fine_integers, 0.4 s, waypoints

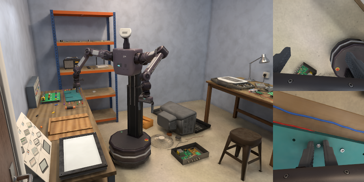R 147 -709 788, 0 0 -100, 29 96 0, 18. L 439 455 897, 0 0 -100, 0 -100 0, 110. Base. Camera 1763 1190 1525, -81 -51 -29, -53 85 0
14692,-70908,78850,4556,31076,62,1766,43901,45499,89706,31415,1,-34,11000,0,0,0

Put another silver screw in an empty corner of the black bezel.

14673,-70888,78956,4552,31077,66,0,43881,45506,89712,31417,-2,-34,11000,1,8,2
